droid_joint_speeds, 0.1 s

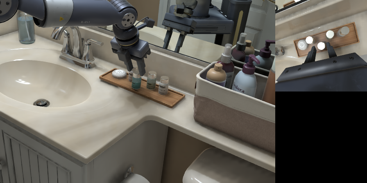R joints 67 64 34 10 59 155, 381 -656 75, 29 -30 -91, -71 -71 0, 38. Torso joints 491. Camera -612 -444 578, 85 -19 -50, -18 -98 7

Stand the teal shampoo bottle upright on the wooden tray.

[0.03, -0.32, 0.06, -0.01, 0.27, 0.02, 0.66, -0.001]
